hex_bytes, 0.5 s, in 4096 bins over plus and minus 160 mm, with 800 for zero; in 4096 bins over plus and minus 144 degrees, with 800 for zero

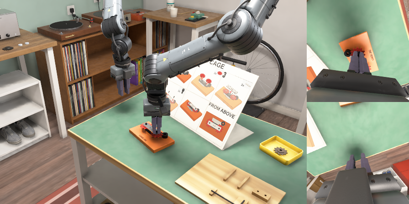R -126 594 1161, 0 100 0, -81 0 -59, 20. L 15 637 932, 0 100 0, -100 0 -7, 6. Base. Camera 1539, 0 49 87, 100 0 0

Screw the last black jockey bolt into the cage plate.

800800800800800800C858028048038027FFB91FFA800800800
